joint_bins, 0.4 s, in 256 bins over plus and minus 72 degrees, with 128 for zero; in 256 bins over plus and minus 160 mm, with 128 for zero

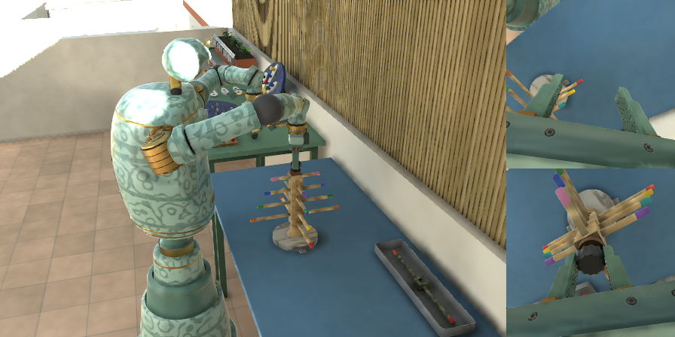R joints 117 -6 -114 78 143 -85 100, 438 78 317, -2 -1 -100, 0 100 -1, 34. L joints 93 83 -73 142 144 -123 74, 287 317 353, 0 0 -100, 49 87 0, 70. Torso joints 364. Base. Camera 376 -1483 1058, -5 90 -44, 100 4 -3

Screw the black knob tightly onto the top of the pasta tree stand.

134 125 120 127 135 135 204 0 128 128 128 128 128 128 128 163 128 128 128 128
